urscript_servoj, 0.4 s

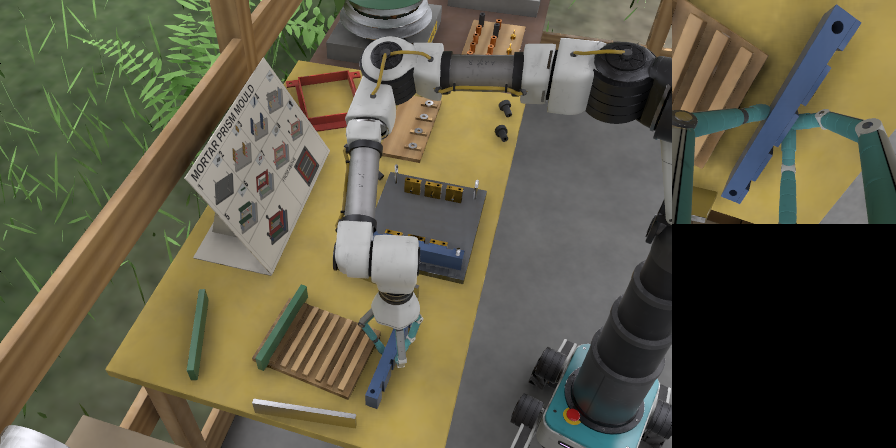R joints 82 76 -103 100 -96 69 105, 429 -393 27, 0 1 -100, -19 98 1, 15, tips 0 -22 199, 5 9 196, -5 9 195. Torso joints 448. Base. Camera 1030 -74 1166, -54 -39 -74, -55 84 -4
servoj([1.4240, 1.3183, -1.8048, 1.7500, -1.6800, 1.2023, 1.8366])
rq_move(233)
set_thumb([0.000, -0.022, 0.199])
set_index([0.005, 0.009, 0.196])
set_middle([-0.005, 0.009, 0.195])
set_torso([0.448])
set_base([0.000, 0.000, 0.0000])

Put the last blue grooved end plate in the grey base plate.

servoj([1.4637, 1.3448, -1.7734, 1.7849, -1.6657, 1.2695, 1.8384])
rq_move(229)
set_thumb([0.000, 0.009, 0.187])
set_index([-0.001, -0.018, 0.188])
set_middle([0.000, -0.017, 0.188])
